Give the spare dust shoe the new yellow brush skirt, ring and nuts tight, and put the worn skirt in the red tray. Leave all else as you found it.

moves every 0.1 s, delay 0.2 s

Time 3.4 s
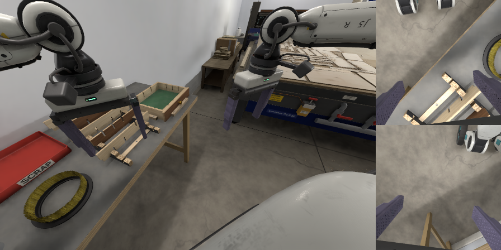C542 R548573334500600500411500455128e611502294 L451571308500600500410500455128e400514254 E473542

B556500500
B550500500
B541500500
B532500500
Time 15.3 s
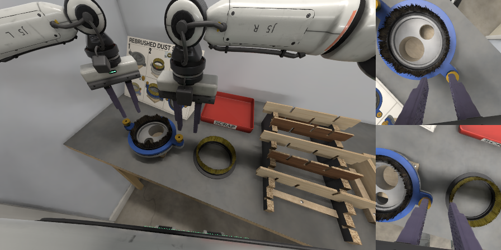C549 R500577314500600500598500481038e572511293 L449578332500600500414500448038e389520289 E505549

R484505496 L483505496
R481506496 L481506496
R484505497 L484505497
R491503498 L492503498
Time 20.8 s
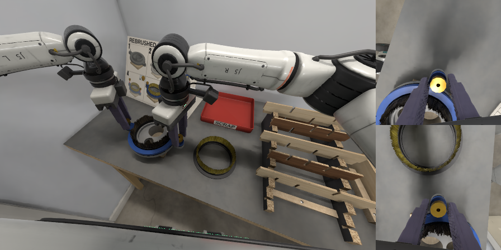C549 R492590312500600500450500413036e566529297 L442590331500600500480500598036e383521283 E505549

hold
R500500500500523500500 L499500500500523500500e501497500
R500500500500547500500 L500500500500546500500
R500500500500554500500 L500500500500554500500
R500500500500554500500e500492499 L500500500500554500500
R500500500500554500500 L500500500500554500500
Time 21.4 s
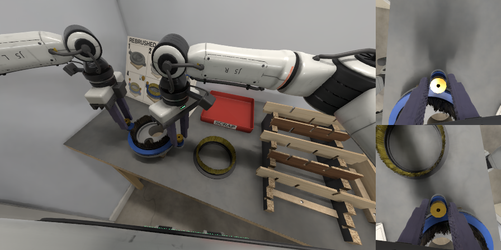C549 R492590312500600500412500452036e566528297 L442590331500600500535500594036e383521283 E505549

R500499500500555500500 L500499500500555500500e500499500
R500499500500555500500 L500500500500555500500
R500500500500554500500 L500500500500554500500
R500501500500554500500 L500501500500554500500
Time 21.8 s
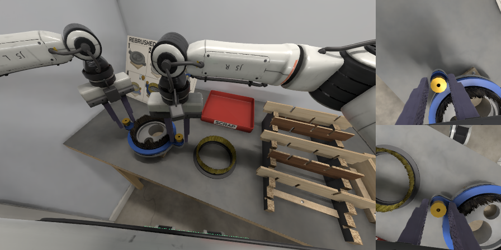C549 R492589312500600500403500524036e566524297 L442589331500600500589500546036e383521283 E505549

R500500500500555500500 L500500500500555499500
R500500500500555501500 L500500500500555500500
R500500500500554501500 L500500500500554500500e500500500
R500500500500554500500 L500500500500554500500
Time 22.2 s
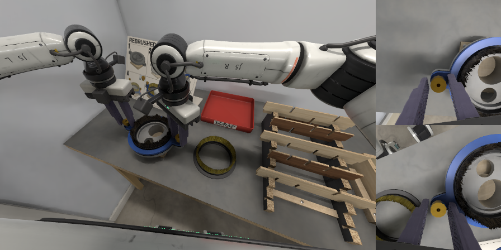C549 R492590312500600500462500592036e566523297 L442590331500600500590500456036e383524284 E505549

R500500500500555500500 L500499500500554500500
R499500500500555500500 L500500500500555500500
R500499500500554500500 L500500501500555500500e500499500
R500500500500554500500 L500501500500554500500
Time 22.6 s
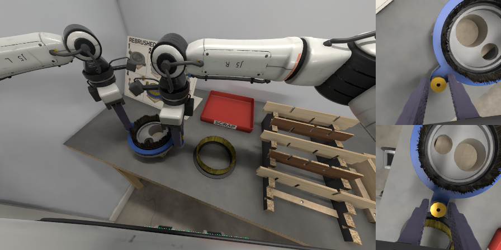C549 R492590312500600500543500590036e566521296 L442589331500600500527500404036e383524284 E505549

R500500500500554500500 L500500500500554500500
R500500500500554500500 L500500500500555500500
R500500500500555500500 L500500500500555500500
R500500500500555500500 L500500500500554500500e500500500
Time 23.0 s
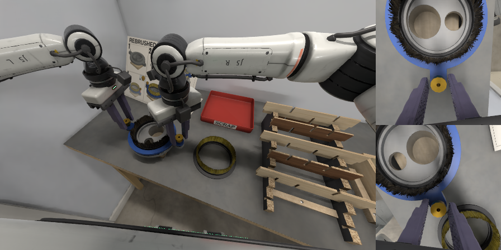C549 R492590312500600500592500539036e566518296 L442590331500600500456500410036e383525284 E505549

R500500500500554500500 L500500500500554500500
R500500500500554500500 L500500500500554500500
R500500500500554500500 L500500499500554501500
R500500500500555500500 L500500500500555501500
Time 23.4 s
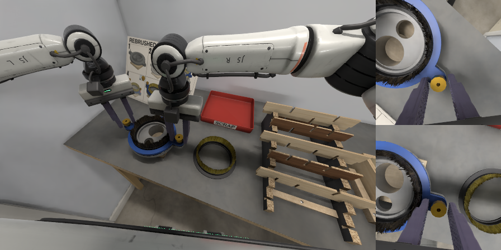C549 R492590312500600500586500449036e566515295 L442590331501600500402501482036e383526284 E505549

R500499500500552500464 L500500500500552500464e500500500
R500499500500535500500 L500500500500535500500
R500500500500516500500 L500500500500517500500
R500500500500506500500 L500500500500506500500
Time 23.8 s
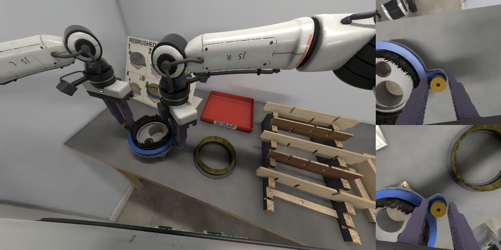C549 R492590312500600500531500405036e565512294 L442590331500600500414500551036e383527284 E505549

R500500500
hold
hold
hold
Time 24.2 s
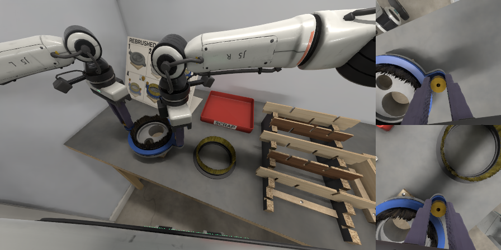C549 R492590312500600500526500403025e565512294 L442590330500600500417500555026e383527284 E505549

hold
R500500500500477500500 L500500501500477500500
R500500500500453500500 L500500501500454500500
R500500500500446500500 L500500501500446500500e501495500
R500500500500446499500 L500500501500445500500
R500500500500445499500 L500500501500445500500
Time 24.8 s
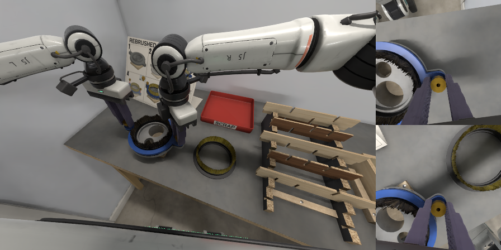C549 R492590312500600500566500425025e566515295 L442590330500600500401500514026e383526284 E505549

R500500500500445500500 L499500500500445500500
R500500500500446500500 L500500500500445500500
R500500500500446500500 L500500500500445500500e500495499
R500500500500445500500 L500500500500446500500
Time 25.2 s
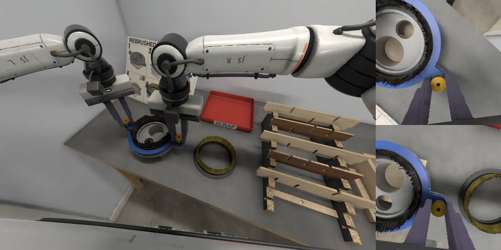C549 R492590312500600500600500508025e566518296 L442590331500600500431500428025e383526284 E505549

R500500500500445500500 L500500500500446500500
R500500500500446500500 L500500500500445500500
R500500500500446500500 L500500500500445500500
R500500500500445500500 L500500500500445500500e501495500
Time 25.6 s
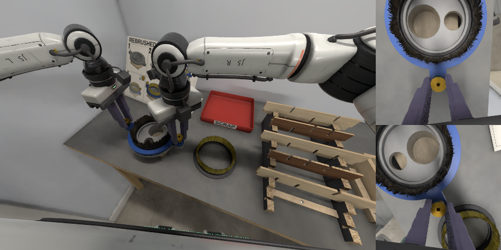C549 R493589312500600500561500579025e566521296 L442589330500600500507500400025e383524284 E505549

R500500500500445500500 L500500501500446500500
R500500500500445500500 L500500501500446500500
R499500500500446500500 L500500501500445500500
R499500500500446500500 L500500501500445500500
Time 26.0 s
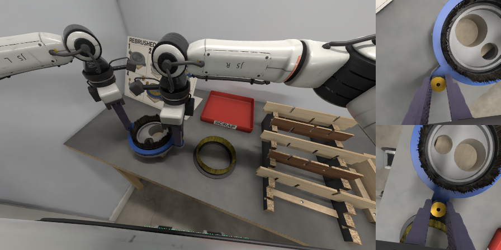C549 R493589312500600500492500600025e566524297 L442590330500600500572500430025e383523284 E505549

R500500500500445500500 L500500501500445500500
R500500500500445500500 L500500501500445500500e501495500
R500500500500445500500 L500500501500446500500
R500500500500446500500 L499500501500446500500
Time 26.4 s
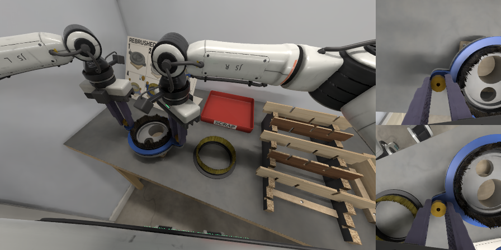C549 R492589312500600500415500552025e566526297 L442590330500600500599500517025e383522284 E505549

R500500500500446500500 L499500501500445500500
R500500500500445500500 L499500501500445500500e500496499
R500500500500445500500 L499500501500445500500
R500500500500446500500 L499500501500445500500
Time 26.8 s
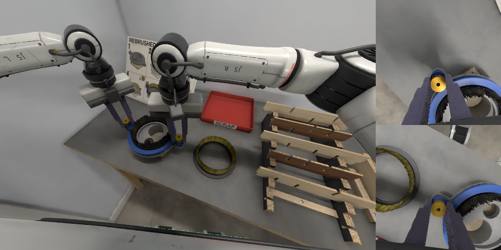C549 R492589312500600500402500482025e566527297 L442590330500600500562500578025e383521283 E505549

R500500500500449500511 L499500501500449500511
R500500500500465500500 L499500501500465500500
R500500500500483500500 L499500500500483500500
R500500500500494500500 L499500500500494500500
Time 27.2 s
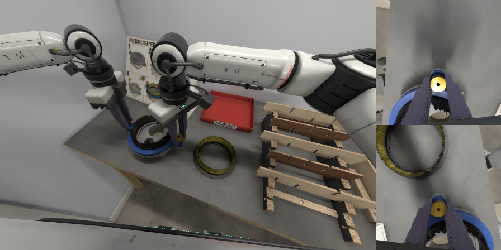C549 R492589312500600500442500418025e566529298 L442590331500600500490500599025e383521283 E505549

hold
R500500500500500500500
hold
hold
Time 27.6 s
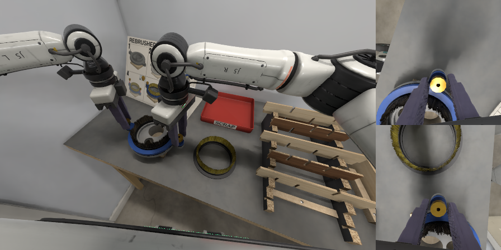C549 R492589312500600500450500413036e566529297 L442590331500600500480500598036e383521283 E505549

hold
R500500500500523500500 L500500500500523500500e501497500
R500500500500546500500 L500500500500546500500
R500500500500554500500e502493499 L500500500500554500500
R500500500500555500500 L500500500500554500500
R500500500500555500500 L500500500500554500500
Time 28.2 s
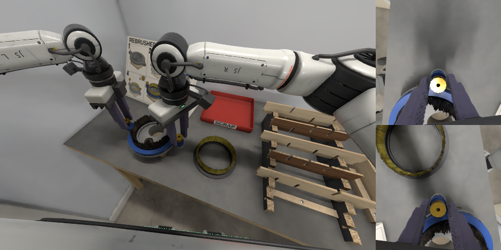C549 R492589312500600500412500452036e566527297 L442589331500600500535500594036e383521283 E505549

R500500500500554500500 L500500500500555500500
R500500500500554500500 L500500500500555500500e500499500
R500500500500555500500 L500500500500554500500
R500500500500555500500 L500500500501554500500
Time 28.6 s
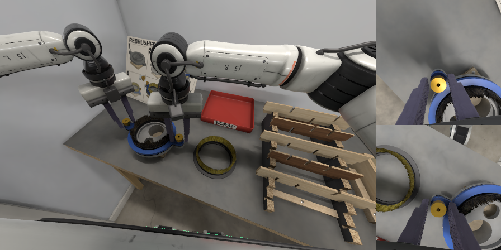C549 R492589312500600500406500533036e566525297 L442589330500600500593500537036e383522284 E505549

R500500500500554500500 L500500500500555500500
R500500500500554500500 L500500500500555500500
R500500500500554500500 L500500500500554499500
R500500500501554500500 L499500500500554500500e500501500
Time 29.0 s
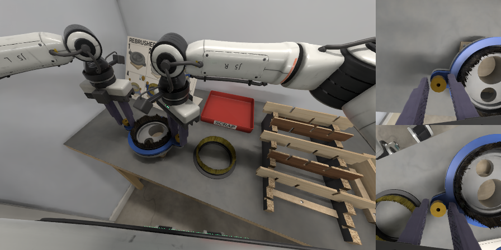C549 R492589312501600500452501588036e566524297 L442589331500600500594500465036e383523284 E505549

R500500500501555500500 L500500501500554500500
R500500500500555501500 L501500500500555500500
R500500500500554501500 L500500500500555500500e500500500
R500500500500554500500 L499500500500554500500
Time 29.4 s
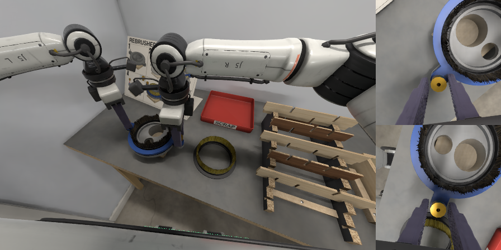C549 R492590312500600500543500590036e566521297 L442589331500600500527500404036e383525284 E505549

R500499500500555500500 L500500500500554500500
R500500500500555500500 L500500500500555500500
R500500500500554500500 L500500500500555500500
R500500500500554500500 L500500500500554500500e500500500
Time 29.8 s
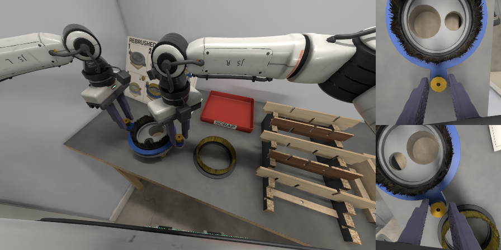C549 R492589312500600500592500539036e566519296 L442590331500600500456500410036e383525284 E505549

R500500500500554500500 L500500500500554500500
R500500500500555500500 L500500500500554500500
R500500500500555500500 L500501500500554501500
R500500500500554500500 L500500500500555501500e501499501
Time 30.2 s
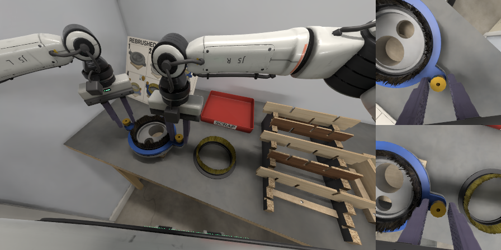C549 R492590312500600500591500458036e566516295 L442589331501600500404501472036e383526284 E505549

R500500500500551500464e497489497 L500500500500552500464
R500500500500535500500 L500499500500535500500
R499499500500517500500 L500500500500517500500
R500500500500506500500 L500500500500506500500
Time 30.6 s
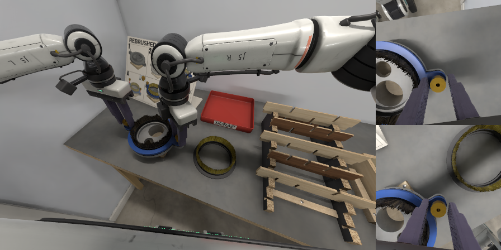C549 R492589312500600500535500406032e565512294 L442589331500600500412500547036e383526284 E505549

L500500500
hold
hold
hold
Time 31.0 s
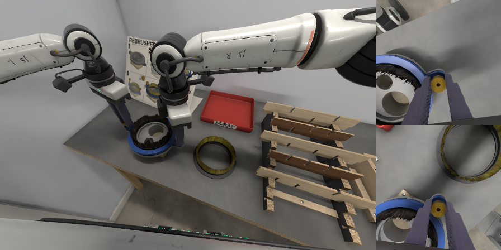C549 R492589312500600500526500404025e565512294 L442589330500600500417500555025e383526284 E505549

hold
R500500500500477500500 L499500500500477500500
R500500500500454500500 L499500500500454500500
R500500500500446500500 L500500500500446500500
R500500500500445500500 L500500500500445500500e501494500
R500500500500445500500 L500500500500445500500
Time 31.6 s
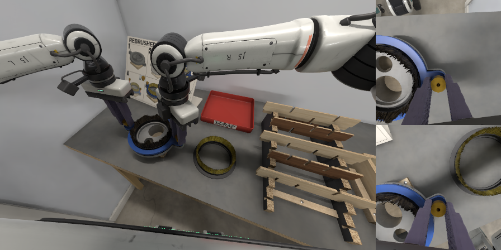C549 R492589312500600500580500440025e566514295 L442589331500600500400500493025e383527284 E505549

R500500500500446500500 L500500500500445500500
R500500500500446500500 L500500500500445500500
R500500500500445500500 L500500500500446500500
R500500500500445500500 L500500500500446500500
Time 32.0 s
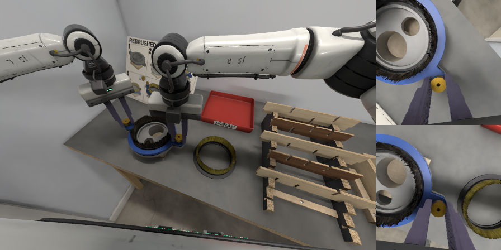C549 R492590312500600500600500508025e566518296 L442590331500600500431500428025e383525284 E505549

R500500500500446500500 L500500500500445500500e501495500
R500500500500446500500 L500500500500445500500
R500500500500445500500 L500500500500446500500
R500500500500445500500 L500500500500446500500
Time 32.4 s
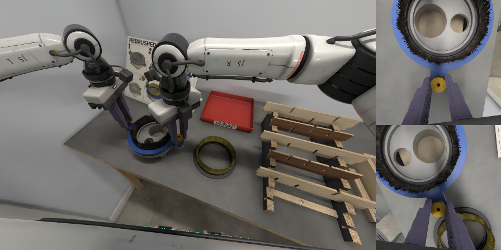C549 R492589312500600500561500579025e566521297 L442589330500600500507500400025e383524284 E505549

R500500500500446500500 L500500500500445500500
R500500500500446500500 L500500500500445500500e501495500
R500500500500445500500 L500500500500445500500
R500500500500445500500 L500500501500445500500
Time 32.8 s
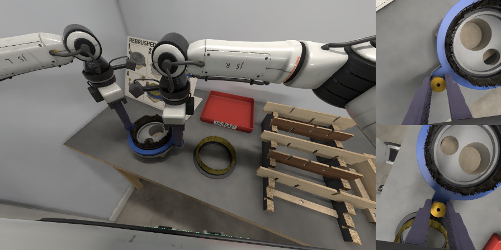C549 R493589312500600500482500598025e566524297 L442590330500600500579500438025e383523284 E505549

R500500500500446500500 L500500501500446500500
R500500500500446500500 L500500501500446500500e500496499
R500500500500445500500 L500500501500445500500
R500500500500445500500 L500500501500445500500
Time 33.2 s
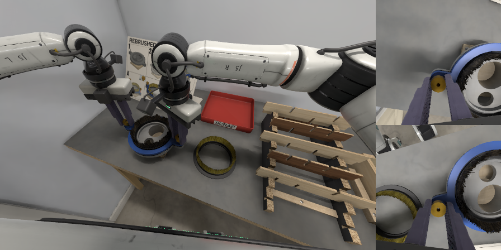C549 R492589312500600500410500543025e566526297 L442589331500600500596500527025e383522284 E505549

R500500500500445500500 L500500501500446500500
R500500500500445500500 L500500501500446500500e500495499
R500500500500446500500 L499500501500445500500
R500500500500446500500 L499500501500445500500
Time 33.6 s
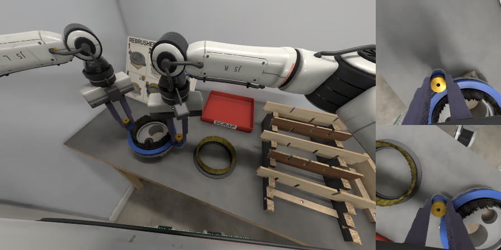C549 R492589312500600500408500462025e566527297 L442589331500600500545500589025e383521284 E505549

R500500500500449500511 L499500500500449500511
R500500500500465500500 L499500500500465500500
R500500500500483500500 L500500500500483500500
R500500500500494500500 L500500500500493500500
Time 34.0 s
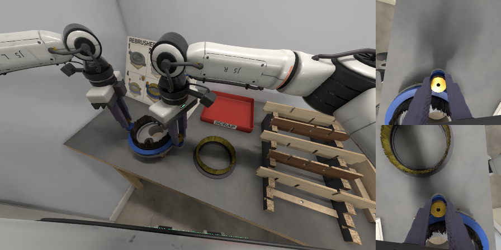C549 R492589312500600500445500416025e566528297 L442589330500600500486500599025e383520283 E505549

L500500500
R500500500500500500500
hold
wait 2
R500500500500523500500 L500500500500524500500
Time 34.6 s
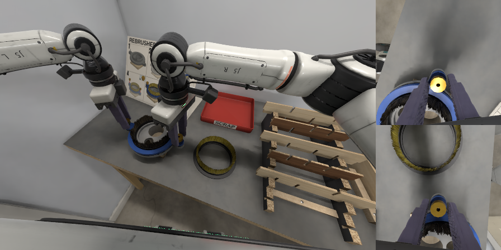C549 R492589312500600500450500413036e566529297 L442589331500600500480500598036e383520283 E505549

R500500500500546500500 L500500500500547500500e500500500
R500500500500554500500 L500500500500554500500
R500500500500555500500e502493499 L500499500501554500500
R500500500500555500500 L500500500500554500500
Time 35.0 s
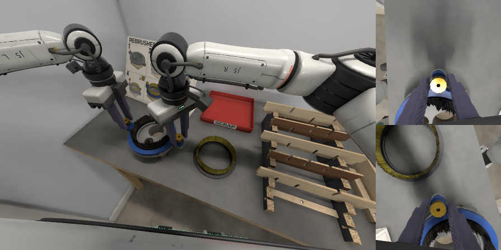C549 R492589312500600500412500452036e566528297 L442589331500600500535500594036e383521283 E505549

R500499500500554500500 L500500501500555500500
R500500500500554501500 L500500501500555500500e500500500
R500500500500555501500 L500500500500554500500
R500500500500555500500 L500500500500554500500
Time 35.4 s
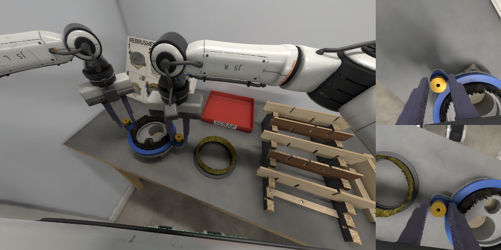C549 R492589312500600500406500533036e566525297 L442589331500600500593500537036e383522283 E505549

R500500500500554500500 L500500500500554500500
R500500500500554500500 L500500500500554500500
R500500500500554500500 L500500500500555499500e499500499
R500500500500554500500 L500500500500555500500
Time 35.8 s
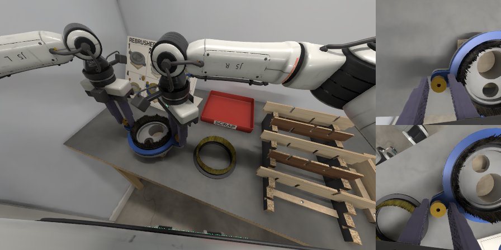C549 R493589312500600500462500592036e566524297 L442589331500600500590500456036e383523284 E505549

R500500500500555500500 L500500500500554500500
R500500500500555500500 L500501499500554500500
R500500500500554500500 L500500500500554500500
R500500500500554500500 L500500500500555500500e500500500
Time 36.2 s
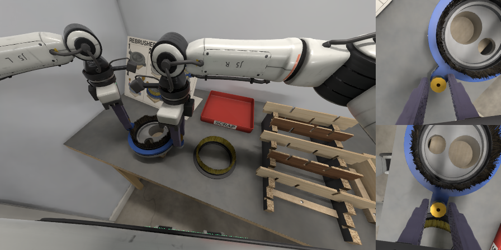C549 R492589312500600500543500590036e566522297 L442589331500600500528500404036e383524284 E505549

R500500500500555500500 L500500500500555500500
R500500500500555500500 L500500500500554500500
R500500500500554500500 L500500500500554500500
R500499500501554500500 L500500500500555500500
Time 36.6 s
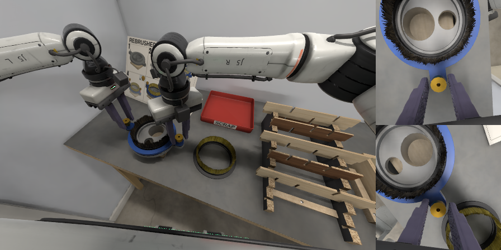C549 R492589312500600500596500529036e566519296 L442589331500600500447500415036e383525284 E505549

R500499500500554500500 L500500500500555500500e500500500
R500500500500554500500 L500500500500554500500
R500500500500555500500 L500500500500554500500
R500500500500555500500 L500500500500555501500
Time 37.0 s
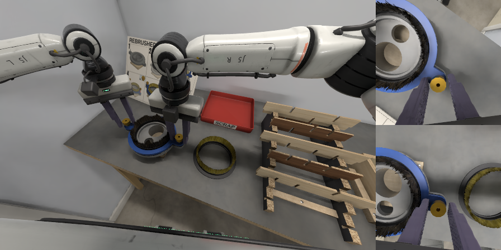C549 R492589312500600500586500449036e566516295 L442589331501600500402501482036e383526284 E505549

R500500500500551500464 L500500500500551501464e501499501
R500500500500535500500e497492498 L500500500500535500500
R500500499500517500500 L500500500500517500500
R500500500500506500500 L500500500500506500500
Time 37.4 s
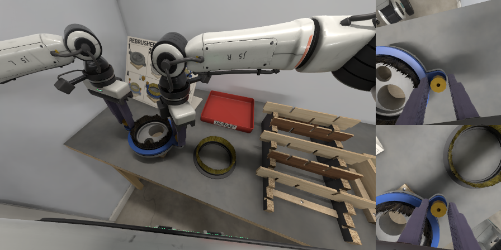C549 R492589312500600500529500404036e565513295 L442589330500600500415500553026e383526284 E505549

hold
hold
hold
hold
hold
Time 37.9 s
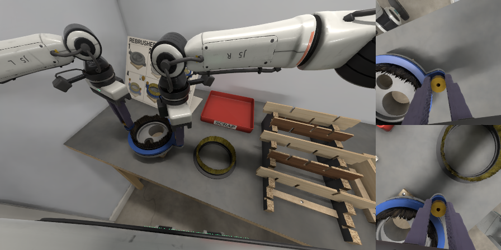C549 R492589312500600500526500403025e565512294 L442589330500600500417500555025e383526284 E505549

R500500500500477500500 L500500500500477500500
R500500500500454500500 L500500500500454500500
R500500500500446500500 L500500500500446500500
R500500500500445500500 L500500500500445500500e500495499
R500500500500445500500 L500500500500445500500
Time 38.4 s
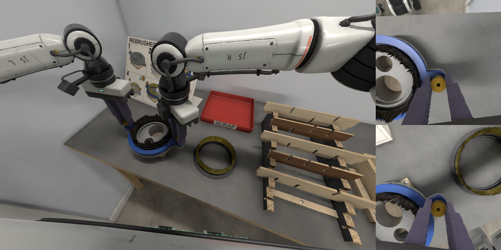C549 R492589312500600500573500432025e566515295 L442589330500600500400500503025e383527284 E505549

R500500500500446500500 L500500500500446500500
R500500500500446500500 L500500500500446500500
R500500501500445500500 L500500500500445500500
R500500501500445500500 L500500500500445500500e501495500
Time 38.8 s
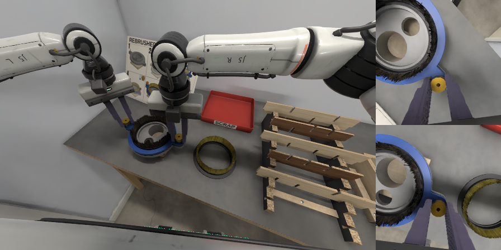C549 R492589312500600500598500519025e566518296 L442589330500600500438500421025e383525284 E505549

R500500501500446500500 L500500500500446500500
R500500500500446500500 L500500500500446500500
R500500500500445500500 L500500500500445500500
R499500500500445500500 L500500500500445500500
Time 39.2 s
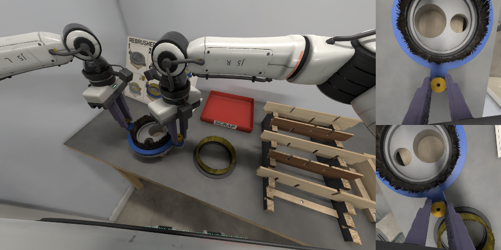C549 R493589312500600500561500579025e566522297 L442589331500600500507500400025e383524284 E505549

R499500500500446500500 L500500501500446500500e501495500
R499500500500446500500 L500500501500446500500
R499500500500445500500 L500500501500445500500
R499500500500445500500 L500500501500445500500
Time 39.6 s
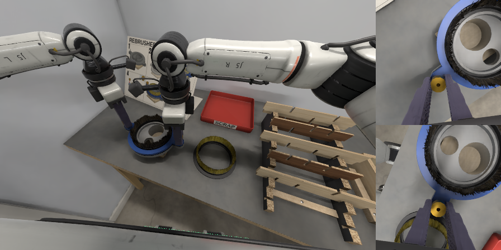C549 R492589312500600500482500598025e566524297 L442589331500600500578500438025e383523284 E505549

R499500500500445500500 L500500501500445500500
R499500500500445500500 L500500501500445500500e500495499
R500500500500446500500 L500500501500446500500
R500500500500446500500 L500500501500446500500
